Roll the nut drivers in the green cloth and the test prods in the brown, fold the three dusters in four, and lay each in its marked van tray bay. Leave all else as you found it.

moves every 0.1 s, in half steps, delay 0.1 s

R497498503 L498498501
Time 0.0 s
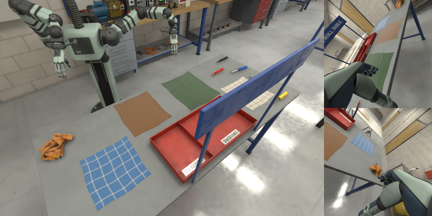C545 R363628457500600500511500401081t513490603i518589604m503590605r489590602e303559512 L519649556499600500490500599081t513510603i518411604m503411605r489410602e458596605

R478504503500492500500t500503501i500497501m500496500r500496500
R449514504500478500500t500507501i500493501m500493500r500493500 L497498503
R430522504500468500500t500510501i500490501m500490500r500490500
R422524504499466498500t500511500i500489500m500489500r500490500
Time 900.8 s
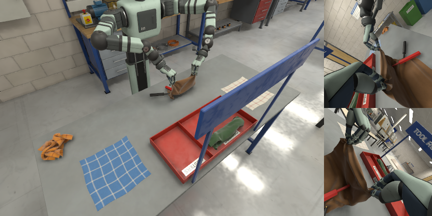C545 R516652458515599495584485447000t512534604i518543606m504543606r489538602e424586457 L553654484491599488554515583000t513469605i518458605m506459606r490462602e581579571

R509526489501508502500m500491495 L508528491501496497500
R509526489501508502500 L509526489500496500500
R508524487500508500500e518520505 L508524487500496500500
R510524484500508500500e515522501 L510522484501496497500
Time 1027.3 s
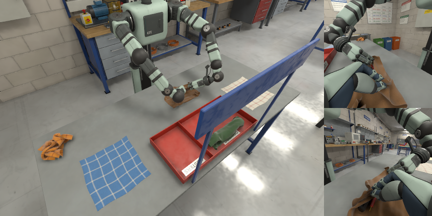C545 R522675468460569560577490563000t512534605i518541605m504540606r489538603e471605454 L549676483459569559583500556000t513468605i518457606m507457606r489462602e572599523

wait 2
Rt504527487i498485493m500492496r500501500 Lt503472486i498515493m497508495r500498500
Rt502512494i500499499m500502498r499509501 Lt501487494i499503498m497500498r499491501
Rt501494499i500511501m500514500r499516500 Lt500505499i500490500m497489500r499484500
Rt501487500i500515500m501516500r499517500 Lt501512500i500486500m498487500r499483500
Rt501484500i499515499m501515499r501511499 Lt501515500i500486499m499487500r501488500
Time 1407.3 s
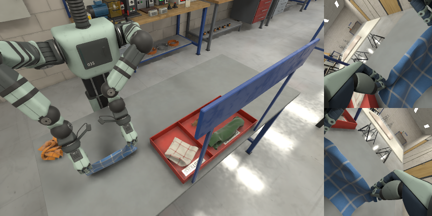C545 R425663329497600504559505419000t512534606i518542606m504542606r489538602e379551355 L464663357496600504441494581000t513468605i519458606m502460605r490462602e481568414

R510486486 L508488487497500499500
R512484484 L512486484
R512486484 L512484486
R512486484497502499500 L514484485499500498500
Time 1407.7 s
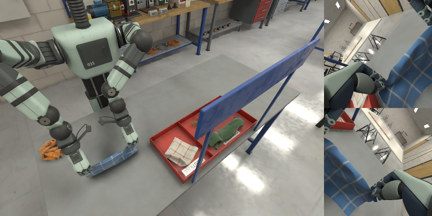C545 R427660325497600504559505419000t512534606i518542606m504542606r489538602e379550356 L466660354497600503441496581000t513468605i519458606m502460605r490462602e481567414

R513484483 L512484484
R512484486 L512486484497500499500
R512484486 L512484486
R510480486 L511482488
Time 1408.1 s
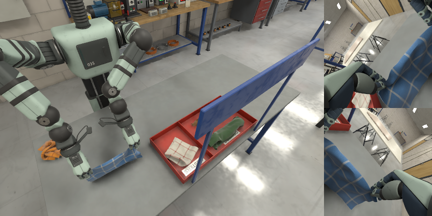C545 R430657321498600503558504419000t512534606i518542606m504542606r489538602e380549357 L469657349498600502441497581000t513468605i519458606m502460605r490462602e480566414

R509476489497500499500 L508478491497500499500e503498501
R508476491 L508474491e505498503
R506476494497500499500 L508474493497500499500
R508474491497500499500 L508476491497500499500
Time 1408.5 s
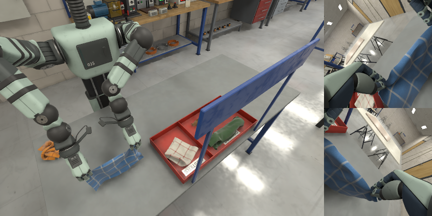C545 R431653319499600502558503419000t512534606i518542606m504542606r489538602e380547357 L470653347499600501441498581000t513468605i519458606m502460605r490462602e481565415

R508476491497500499500 L508476491
R508476491497500499500 L508476491497500499500
R508476491 L508476493
R505484496 L503486497
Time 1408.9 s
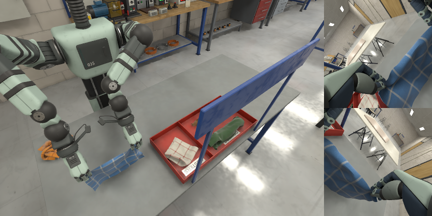C545 R433647316500600500559500419000t512534606i518542606m504542606r489538602e379544359 L472647344500600500441500581000t513468605i519458606m502460605r490462602e481562416

hold
hold
hold
L501498504
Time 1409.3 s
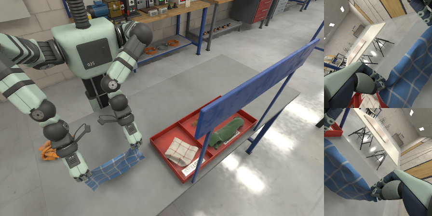C545 R433647315500600500559501419000t512534606i518542606m504542606r489538602e379544359 L472647344500600500441500581000t513468605i519458606m502460605r490462602e481562416

hold
hold
hold
hold
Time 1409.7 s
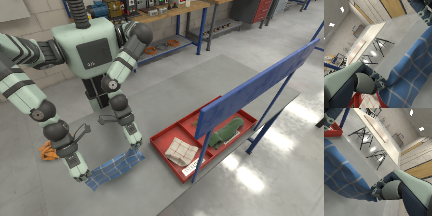C545 R433647315500600500559501419000t512534606i518542606m504542606r489538602e379544359 L472647344500600500441500581000t513468605i519458606m502460605r490462602e481562416

hold
hold
hold
hold
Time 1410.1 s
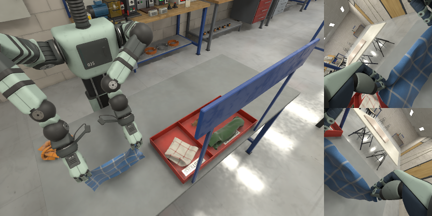C545 R433647315500600500559501419000t512534606i518542606m504542606r489538602e379544359 L472647344500600500441500581000t513468605i519458606m502460605r490462602e481562416

hold
hold
R501466502e487486506 L501466504
R494434513497500499500 L496436514
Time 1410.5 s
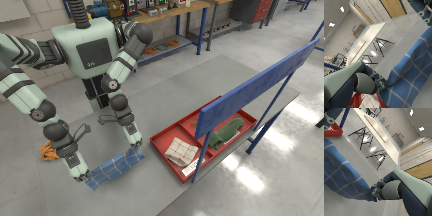C545 R433646315499600501559501419000t512534606i518542606m504542606r489538602e379544359 L472647344500600500441500581000t513468605i519458606m502460605r490462602e481562416

R461430567 L461432567e511450526
R428454616 L428454616502500499500e507452527
R448512586 L448510586e499494503
R489572518 L491570518e498548475
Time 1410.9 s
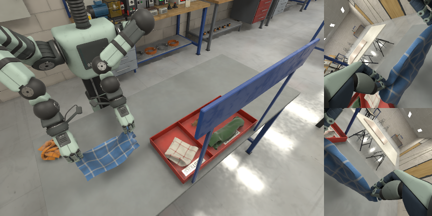C545 R424635330501600499559499419000t512534606i518542606m504542606r489538602e368533367 L463635359500600500442500581000t513468605i519458606m502460605r490462602e482551421

R542572434 L542572434e505568471
R580532377 L581534379e503558478
R559476416 L561478417498500501500
R508430498 L510430497
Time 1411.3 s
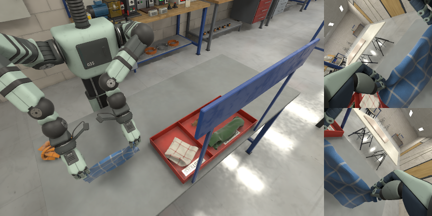C545 R434645313499600501559501419000t512534606i518542606m504542606r489538602e378543360 L474645342500600501441499581000t513468605i519458606m502460605r490462602e482562416

R455426576 L453426576497500499500
R422460624 L420462623
R441518591 L443520590
R485568519 L488566521
